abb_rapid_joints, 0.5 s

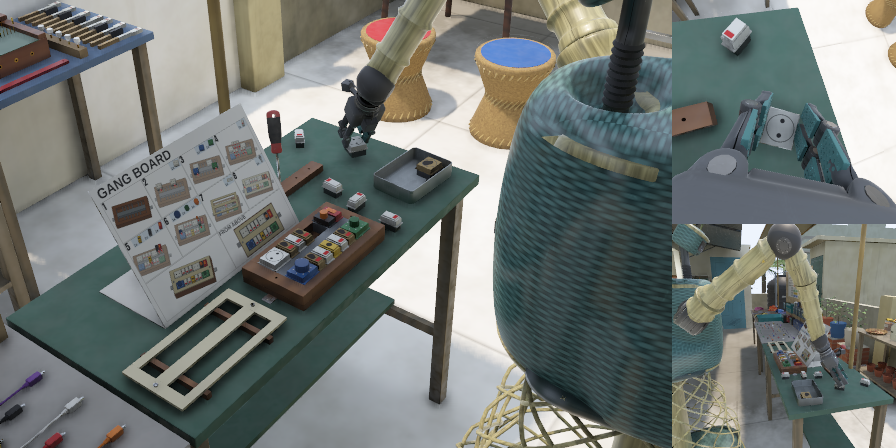R joints 136 34 4 116 -121 -37 -54, 723 -464 869, 41 -33 -85, -64 -77 -1, 40. Torso joints 641. Base. Camera -110 1146 1905, 39 -71 -59, -88 -47 -2
MoveAbsJ [135.6,33.8,3.9,115.9,-120.7,-36.6,-54.2], vmax, fine, tool0;
g_MoveTo 40.5;
Set_torso [641.1];
Set_base [0.0,0.0,0.0];

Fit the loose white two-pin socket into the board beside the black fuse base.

MoveAbsJ [137.0,25.8,11.2,119.1,-100.6,-44.6,-46.9], vmax, fine, tool0;
g_MoveTo 31.2;
